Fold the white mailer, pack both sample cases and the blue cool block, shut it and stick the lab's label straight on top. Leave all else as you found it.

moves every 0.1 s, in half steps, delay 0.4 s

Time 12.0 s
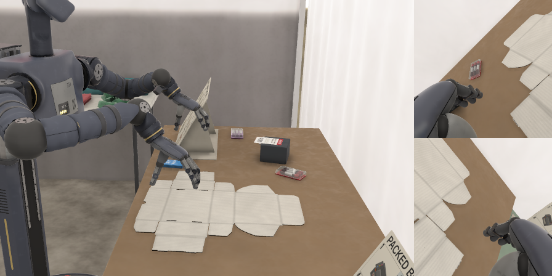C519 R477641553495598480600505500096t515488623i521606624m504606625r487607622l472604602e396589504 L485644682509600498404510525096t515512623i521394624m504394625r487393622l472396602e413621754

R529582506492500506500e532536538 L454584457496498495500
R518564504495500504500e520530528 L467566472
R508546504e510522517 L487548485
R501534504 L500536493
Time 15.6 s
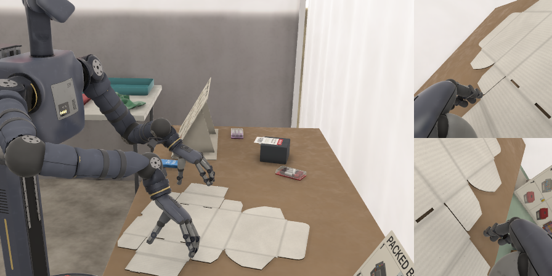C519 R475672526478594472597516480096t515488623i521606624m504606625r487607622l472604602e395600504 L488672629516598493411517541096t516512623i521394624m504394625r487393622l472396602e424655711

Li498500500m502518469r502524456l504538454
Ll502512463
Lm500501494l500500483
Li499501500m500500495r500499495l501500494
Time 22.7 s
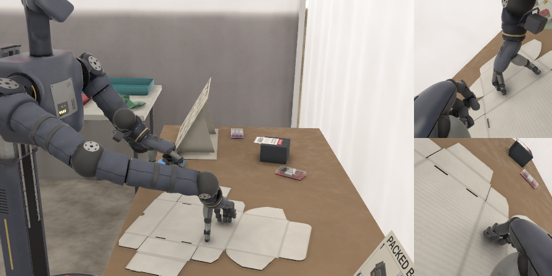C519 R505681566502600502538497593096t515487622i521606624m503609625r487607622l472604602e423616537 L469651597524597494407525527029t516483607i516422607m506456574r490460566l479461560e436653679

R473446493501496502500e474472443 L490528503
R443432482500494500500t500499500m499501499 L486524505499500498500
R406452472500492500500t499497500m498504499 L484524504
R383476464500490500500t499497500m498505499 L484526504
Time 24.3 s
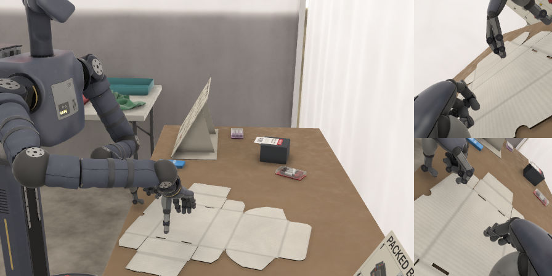C519 R475669557501600503529497596096t515488623i521606624m504606625r487607622l472604602e397609508 L453678601542590488414543526029t516483607i516422607m506456574r490460566l479461560e422661693

hold
R529504509500502500500 L496500491499504498500
R560508518500506500500 L492502481499506498500
R590512529500508500500 L492502476499508498500e508498487
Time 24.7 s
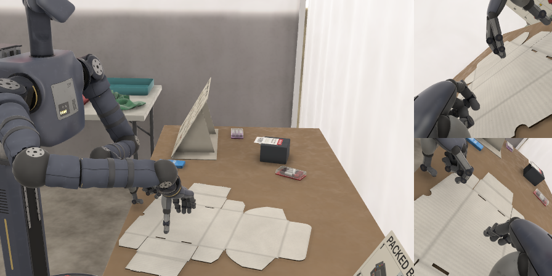C519 R475669557501600503529497596096t515488623i521606624m504606625r487607622l472604602e397609508 L453678601542590488414543526029t516483607i516422607m506456574r490460566l479461560e421661693

R605514533500510500500 L492504476499508498500
R607514536500510500500 L490504473498510497500
R597516532499510498500 L487504468498510497500
R558522520 L483502463498512497500
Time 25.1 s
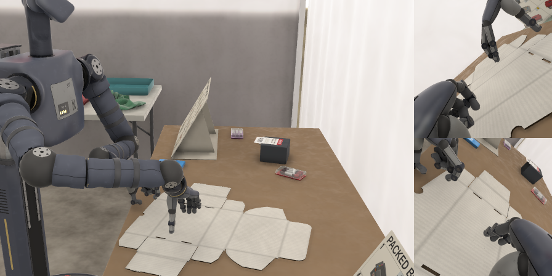C519 R479670558501600503530497595096t515488623i521606624m504606625r487607622l472604602e402610511 L452678600542590487414544527029t516483607i516422607m506456574r490460566l479461560e421661692

R520528508 L484504460499512496500
R502530499 L485504462499512496500
R499530498 L487502465499510498500e509496481
R500530500 L490502473499508498500
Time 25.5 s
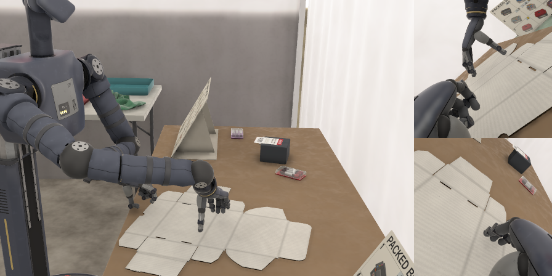C519 R502673566500600503538497593096t515488623i521606624m504606625r487607622l472604602e420612530 L450679593543589483418546533029t516483607i516422607m506456574r490460566l479461560e422661689

R501530502 L492502479499508498500
R500524500 L492502481499508498500
R499524498 L493502483499506498500
R498526497 L498502487
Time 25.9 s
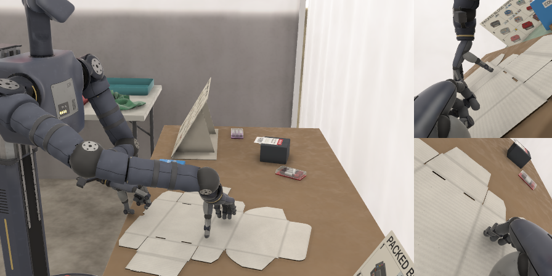C519 R505679566501600503538497592096t515488623i521606624m504606625r487607622l472604602e422614535 L447679585543588479422548539029t516483607i516422607m506456574r490460566l479461560e423661684

Rt500502501m499502501
Rt500503501
hold
Rt500503501m498502501
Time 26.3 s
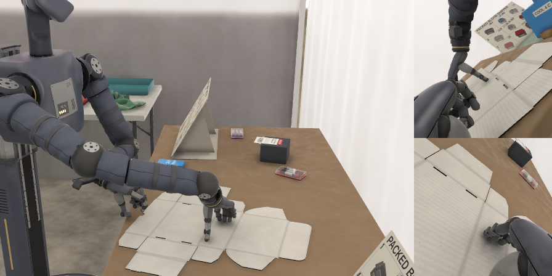C519 R505681567502600503538496592096t515486622i521606624m505605625r487607622l472604602e423616537 L445679580544587476425550543029t516483607i516422607m506456574r490460566l479461560e423661682

Rt500504501m498502501
L506504498
Rm498503501 L509506499
R499526498
Rt500505502
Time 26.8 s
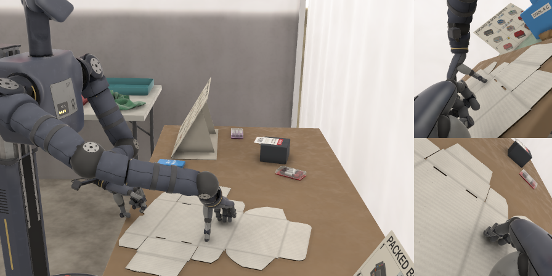C519 R505681567502600503538496592096t515486622i521606624m505605625r487607622l472604602e423616537 L444679580544587475425550543029t516483607i516422607m506456574r490460566l479461560e423661681

hold
Rt499505502
B498500500
Rm497503501 B489500500
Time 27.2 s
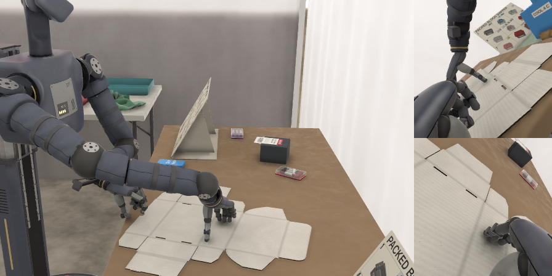C519 R505681567502600503538496592096t515486622i521606624m505606625r487607622l472604602e423616537 L445680580544587475425550543029t516483607i516422607m506456574r490460566l479461560e423661681

Rt499505502 B475500500
R491526504498500504500t501506502m499504500 B464500498
Rt508506503m501501501 B464500497
Rt510506503m502498501 B476500496
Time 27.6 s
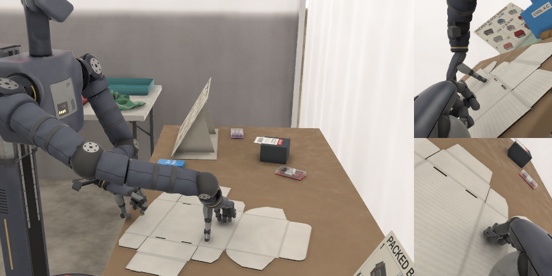C519 R505681567502600503538496592096t515487623i521606624m504606625r487607622l472604602e422616537 L445680580544587475425550543029t516483607i516422607m506456574r490460566l479461560e423661681

Rt509506502m502496501
Rt510504502m504495501
Rt510502501m503495500
Rt507502501m500494501
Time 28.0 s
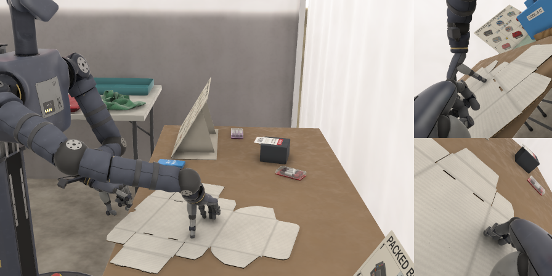C519 R491681572503600502538497592096t510488623i521606624m500612625r487607622l472604602e411616541 L431679585544586475425550542029t516483607i516422607m506456574r490460566l479461560e410661685

hold
Rm500493502
Rt506502501
Rt506502501m500493502
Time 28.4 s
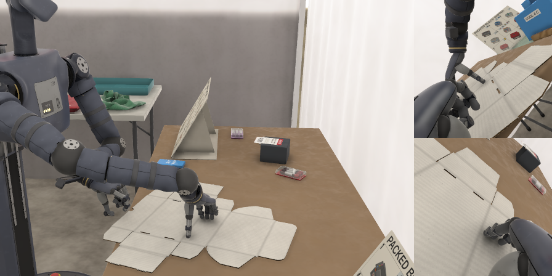C519 R491681571502600502539498592096t516490624i521606624m505610625r487607622l472604602e408615541 L431680583543587475425550543029t516483607i516422607m506456574r490460566l479461560e409661685

hold
Rt505502501m499492501
R503502498500500500500
L503512490500504500500
Rm500495501 L502522482500506500500
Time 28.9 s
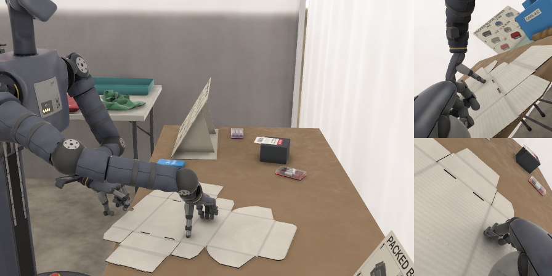C519 R491681571502600502538497592096t516488623i521606624m505608625r487607622l472604602e409616542 L431680584544587475425550543029t516483607i516422607m506456574r490460566l479461560e409661685

R497506500t501501500m500500501 L500530476500508500500
Rt500501500m500501500 L506532474500510500500
Rt500501500m500502500 L518524477
Rt500501500m500502500 L529514482
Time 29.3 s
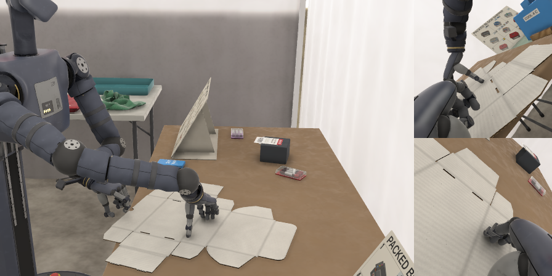C519 R492681571503600502538497592096t519489623i521606624m504602625r487607622l472604602e409615542 L431682583543587475426550544029t516483607i516422607m506456574r490460566l479461560e409661685

Rt500501500m500503500 L528506487
Rt499500500 L521498492
Rm500503500 L517480500502502503500e520490498
Rt499500500m500503500 L515458507505502506500e527486503
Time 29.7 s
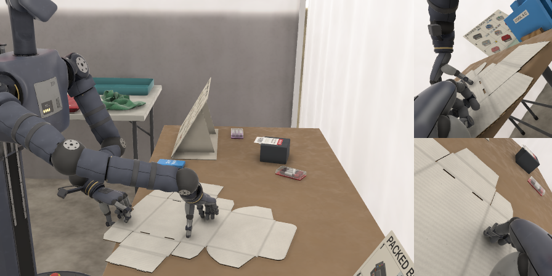C519 R492681571503600502538497592096t518489623i521606624m504603626r487607622l472604602e408616542 L434687578542587473428550548029t516483607i516422607m506456574r490460566l479461560e409660683

Rt499501500m500503500 L520436520e530484511
Rt498501500 L525420529502500503500e532482517
L541410530505498506500t499500500e541474510
Rt498502500 L551404523508498514500e553462494
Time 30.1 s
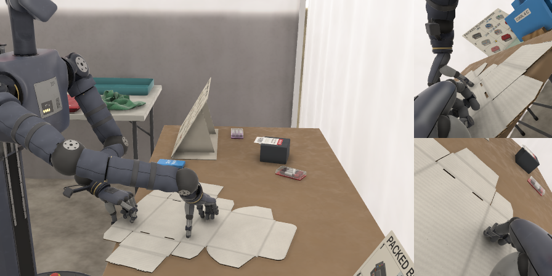C519 R492681571503600502538497592096t517488623i521606624m504605626r487607622l472604602e408616541 L437686576541587473428549549029t516483607i516422607m506456574r490460566l479461560e412659682

L564404510517500527500t499500500
Rt498503500 L574408496527500537500
Rt499503500m500500499 L583416482534500547500t499500500
Rt499503501 L585426471535502551500e568396407
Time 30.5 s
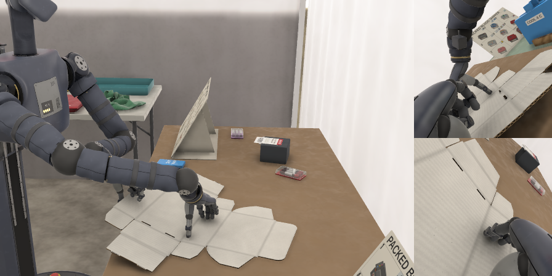C519 R492681571503600502539497592096t516488623i521606624m504607626r487607622l472604602e408616541 L444667582536590476425544550029t517484607i516422607m506456574r490460566l479461560e419655684

Rm500499500 L572442470529502543500t499499499e562390426
R499506498i501500500 L552460480519500530500e546408455
L500500503500498500500e521476515
Rm500499500 L446538524481500470500t499499499e493546569
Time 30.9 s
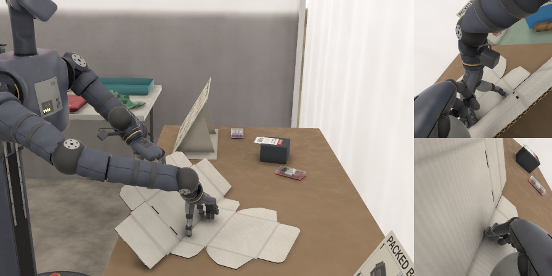C519 R492681571502600502538498592096t515491623i520606624m504608625r487607622l472604602e409615542 L459649582508600495417510555030t516484607i516422607m506456574r490460566l479461560e433642673

Rt499501500 L420566536469500453500e469586594
L420574533466500453500t499500500e455586592
Ri501501500 L430584526471502459500e440584580
L444588521477502468500e433574568
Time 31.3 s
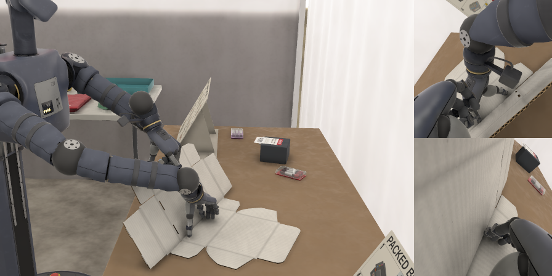C519 R492681571502600502539498592096t516491623i521605624m504607625r487607622l472604602e409615542 L464645580497600503417496555029t516483607i516422607m506456574r490460566l479461560e442625664

Ri500501500 L457576516484500477500t501500500e445554550
R500502497t500501500 L471556511489500485500e465532533
R503478498503504500500 L477532509496500495500e480516517
R505450494501508502500 L475512510502500503500e490508507
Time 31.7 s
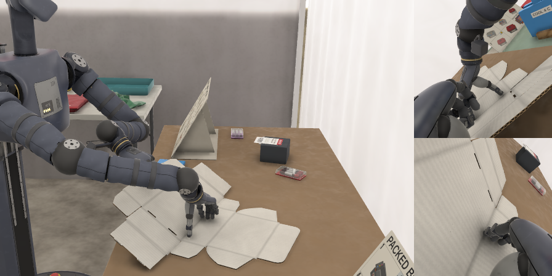C519 R492681571502600502538498592096t515491623i521605624m504606625r487607622l472604602e409615542 L449660585529594481422535552029t515483607i516422607m506456574r490460566l479461560e433643683

R489432485501508502500t500498500 L472498513506500508500
R464434477501506502500t500496500 L473496514506500508500
R433456462501500502500 L477502509505500506500
R408482451500494500500e419492411 L485512506
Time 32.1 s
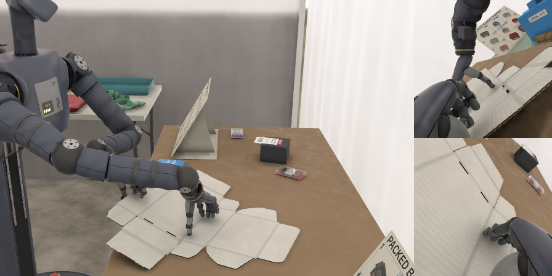C519 R492680571502600502539498592096t515492623i521605625m504606625r487607622l472604602e408615541 L444670588537589475426545550029t516483607i516422607m506456574r490460566l479461560e425651691

R393496444500492500500t500499500e405494413 L491522501499500498500
R393498447501492502500e405494426 L497528500496500495500
R411496455501494502500e421494446 L500530500496500495500
R435498468501494502500e443494465 L503530500496500495500
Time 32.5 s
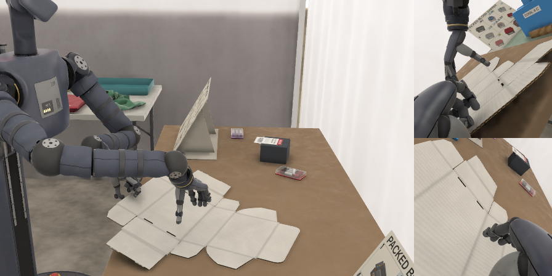C519 R483667565501600502542498591096t515488623i521604625m504606625r487607622l472604602e401610527 L438671590532592478423539551029t516483607i516422607m506456574r490460566l479461560e423652691

R466500483 L502520499
L500508500499500498500
L500500500
hold
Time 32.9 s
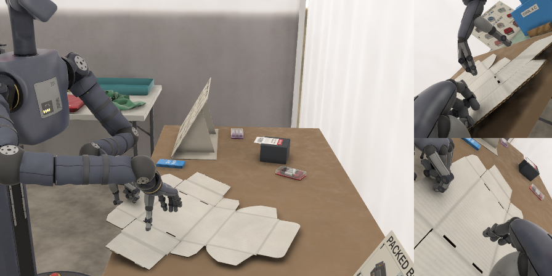C519 R464666555501600502538498592096t515488623i521604625m504606625r487607622l472604602e382609511 L437675590534591477424542550029t516483607i516422607m506456574r490460566l479461560e421654693

hold
hold
hold
L497496500
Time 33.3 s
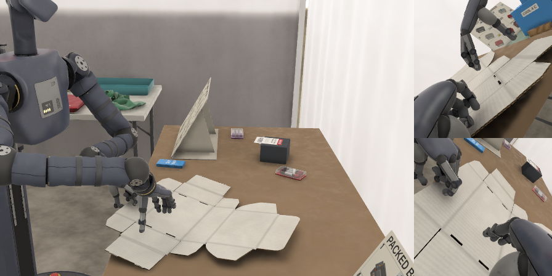C519 R460666553501600502537498593096t515488623i521604625m504606625r487607622l472604602e378608509 L438678590536590476425543550029t516483607i516422607m506456574r490460566l479461560e420654693

hold
hold
L498500501
hold
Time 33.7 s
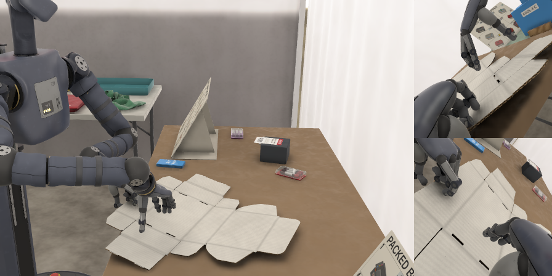C519 R460666553501600502537498593096t515488623i521604625m504606625r487607622l472604602e378608509 L437678590536590476425543550029t516483607i516422607m506456574r490460566l479461560e420654693

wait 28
R495524514500508500500 L515500514500506500500
R492546523502514499500 L530500525500512500500
R493538517500510500500 L532500517500510500500
R497514507499504498500 L523500501e517486510
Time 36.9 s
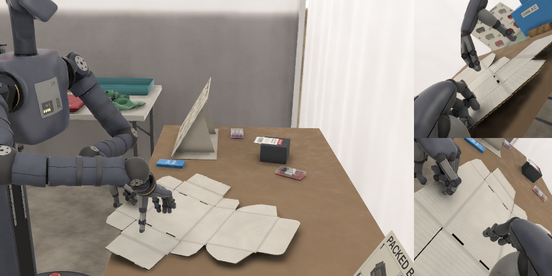C519 R460666553501600502537498593096t515488623i521604625m504606625r487607622l472604602e378608509 L437678590536590476425543550029t516483607i516422607m506456574r490460566l479461560e420654693

L520500493500502500500e515490497
L519500492e511492495
L515500494
R501500502 L511498495
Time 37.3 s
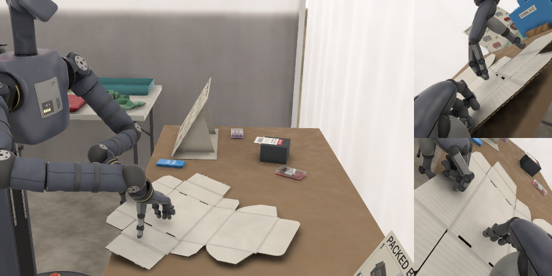C519 R458673556501600502543497590096t515488623i521604625m504606625r487607622l472604602e376611509 L442678593534590474428543554029t516483607i516422607m506456574r490460566l479461560e423651699

R500516503 L506500498
R497534502 L504500499499500498500
R496542501 L503500500
R496540501 L503500500499500498500
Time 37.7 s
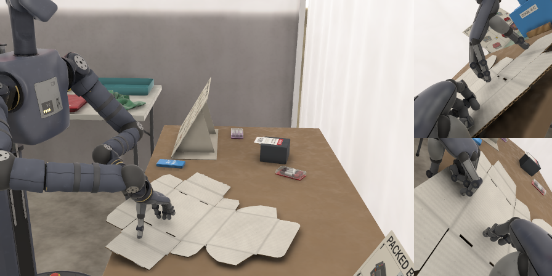C519 R458673556502600502543497590096t515488623i521604625m504606625r487607622l472604602e376611509 L446678592534590474429543555029t516483607i516422607m506456574r490460566l479461560e425650698

R497534502 L503498500
R494534502 L504494499
R496528501t500502501 L511480495504500505500
L522466489508500511500
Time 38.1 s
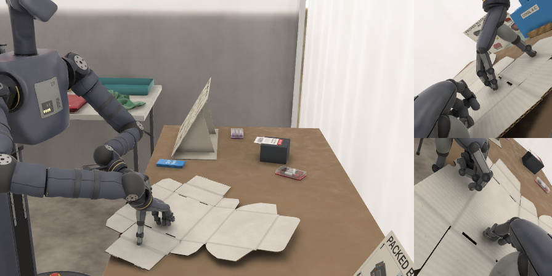C519 R458679556502600502543497590096t515487623i521604625m504606625r487607622l472604602e376614510 L446678591535590473429544555029t516483607i516422607m506456574r490460566l479461560e425650698

Rm501501501 L527462486511500515500
Rt500503501 L526468484508500511500
Rm501501502 L506492495501500502500t500498498
R494520499 L481514508496500495500
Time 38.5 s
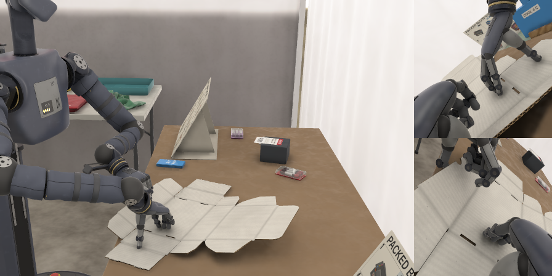C519 R458682557503600503543496590096t515486622i521604625m503606624r487607622l472604602e376615511 L448676591534591474428542555030t516485608i516422607m506456574r490460566l479461560e426649698

Rt500503501 L462508520500500500500t500498498e488510514
Rt499503501m501501501 L456488522506500508500e500500503
L463480517510500510500t499500499e505496496
Rt500504501 L473482510510498510500
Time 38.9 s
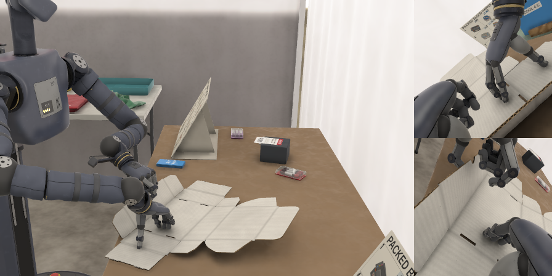C519 R458682557503600503544496590096t515487623i521604625m504606625r487607622l472604602e376615511 L450672590530593477426538556030t516484607i516422607m506456574r490460566l479461560e430646694

R495520496500494503500m501501500 L486476501508492511500t500501500
R496520491500490503500 L493468493508488514500
R497522485500488503500t499503501 L501464492509486513500
R495522479500484503500 L508466494509486513500t500501500
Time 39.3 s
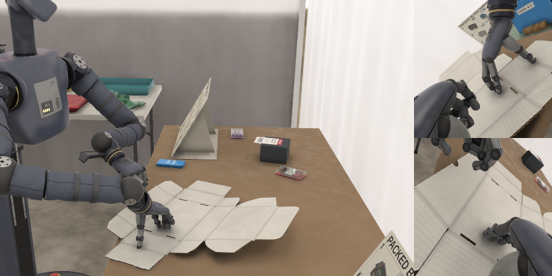C519 R458681557503600503544496590096t515487623i521604625m504606626r487607622l472604602e376615511 L442670594526595480425533558028t516482606i516422607m506456574r490460566l479461560e429647696

R494522475501482502500t495502500e509502506 L519468499509490513500
R496522474501482502500t493499499m502496500 L530472508508494511500
R497522472503484500500t491497498m501496500 L544480517507500510500t500501500
R497522475503484500500t491496498m501495501 L555486525505504506500
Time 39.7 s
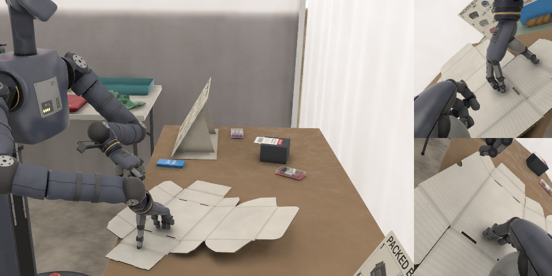C519 R458681556502600502539497592096t519489623i521604625m504609625r487607622l472604602e377616511 L440664594520597486419524553028t516482606i516422607m506456574r490460566l479461560e430647688

R496522478503486500500t491496498 L561492533504508502500e523474550
R497518482503488500500t491496498m500494502 L566496537503512500500
R497504485t491497498m500493502 L567498538501512502500
R497486490m500491502 L567500538502512503500
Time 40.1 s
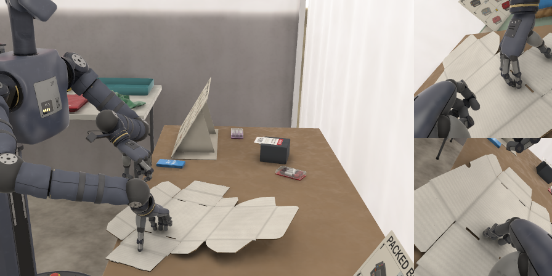C519 R457681552501600501528498596096t519492624i521604625m505608625r487607622l472604602e379615512 L446657597511599493415513551029t516483607i516422607m506456574r490460566l479461560e433643686

R498470494t497500499 L565498539501512502500
R500456503502502499500t503500501m500499500 L565496542501512502500
R497444527502514499500t504501501m500503499 L564496545500512503500
R495434548500528500500 L564496540501512502500
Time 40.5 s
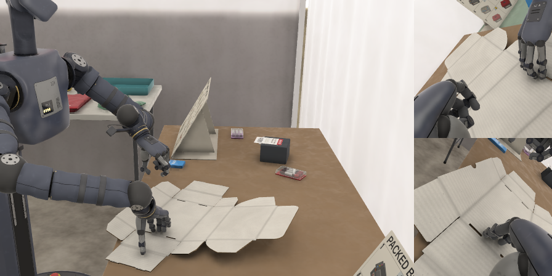C519 R457681550501600502522498597096t510487622i521604625m504608625r487607622l472604602e380615513 L460657605509599494419511558029t516483607i516422607m506456574r490460566l479461560e437638697

R493426566500542500500t504501501e474460474 L556498536500510500500
R492420575503548500500t502500501m500501500 L547498531500510500500
R492432567504542499500 L538498525500508500500
R495450551503532500500t501500500 L531498519500506500500
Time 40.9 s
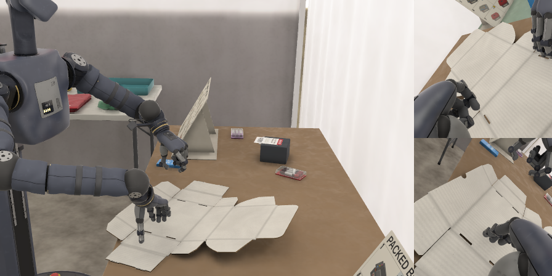C519 R457673551501600503526497596096t511487622i521604625m504604626r487607622l472604602e378612510 L472656613507600494424509564029t516483607i516422607m506456574r490460566l479461560e438633708

R499476526503518500500 L520500510
R501492509 L508500504
R500500500
R500500500500500500500
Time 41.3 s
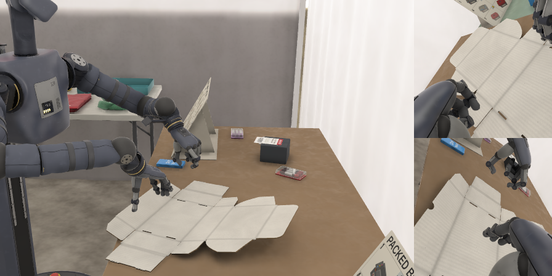C519 R455656567503600503557496582096t515488623i521604625m504606625r487607622l472604602e373604506 L483655620506600494429509570029t516483607i516422607m506456574r490460566l479461560e439629714

hold
hold
hold
hold
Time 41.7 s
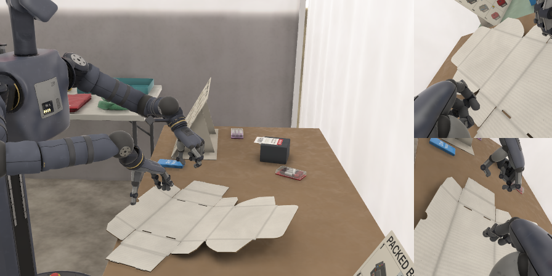C519 R455654569503600504561495579096t515488623i521604625m504606625r487607622l472604602e374603506 L485655621506600494430509570029t516483607i516422607m506456574r490460566l479461560e439628716

hold
L497502500
hold
hold
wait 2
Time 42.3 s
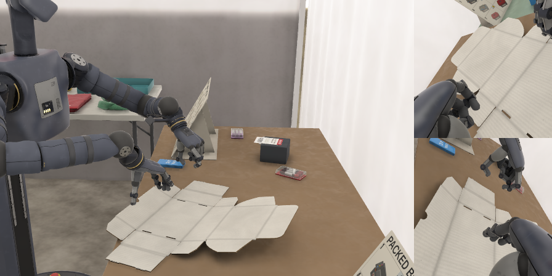C519 R455654569503600504561495579096t516488623i521604625m504606625r487607622l472604602e374603506 L485655621506600494429509570029t516483607i516422607m506456574r490460566l479461560e439628715

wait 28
L527516510505498506500
L555532522511496512500
L582548532517494517500
L598558538520492520500
L602560540520490520500
L597558539518490519500
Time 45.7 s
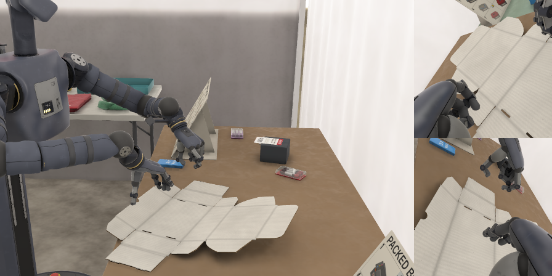C519 R455654569503600504561495579096t516488623i521604625m504606625r487607622l472604602e374603506 L486657622505600495429507570029t516483607i516422607m506456574r490460566l479461560e439628715

L571554530512494513500
L538550519507496507500
L514546509504498502500
L502542506e497506492
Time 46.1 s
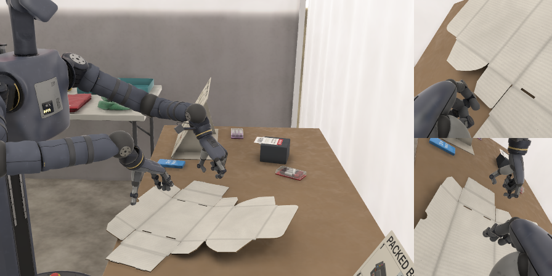C519 R455654569503600504561495579096t516488623i521604625m504606625r487607622l472604602e374603506 L505668630490599508426487566029t516483607i516422607m506456574r490460566l479461560e444625706

L497536502
L497526502
L488516504
L477504509
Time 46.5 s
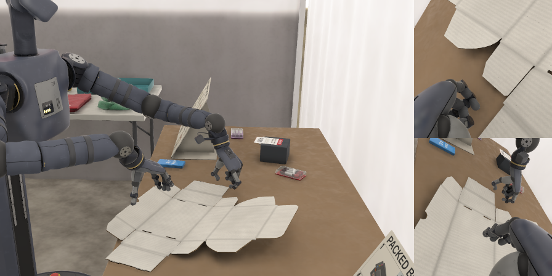C519 R455654569503600504561495579096t516488623i521604625m504606625r487607622l472604602e374603506 L515679635482597514425477562029t516483607i516422607m506456574r490460566l479461560e447624697

L464502516500496500500
L458502520500492500500
L452502519501488502500i500501501
L448500517501486502500
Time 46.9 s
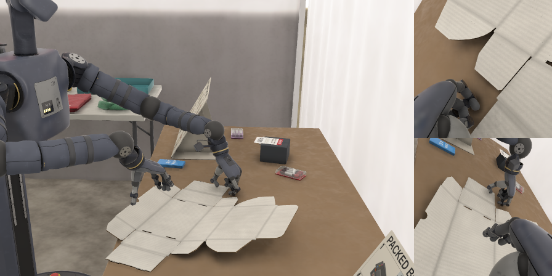C519 R455654569503600504561495579096t516488623i521604625m504606625r487607622l472604602e374602506 L514685636482597514425477562029t516483607i516422607m506456574r490460566l479461560e446625697

L447502516501484502500
L446502514501484502500
L454502511501486502500
L467502509501490502500
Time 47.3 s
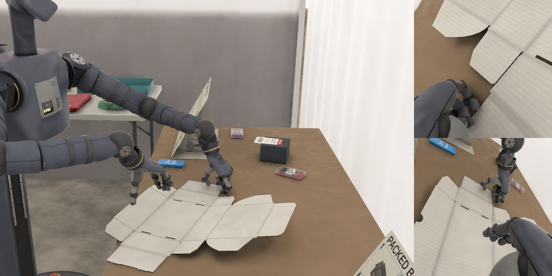C519 R455654569503600504561495579096t516488623i521604625m504606625r487607622l472604602e374602506 L506685639482598513422478558029t516483607i516422607m506456574r490460566l479461560e442628706

L490492503501494502500
L510478497
L520444490499502498500
L518412484496506495500e524464500
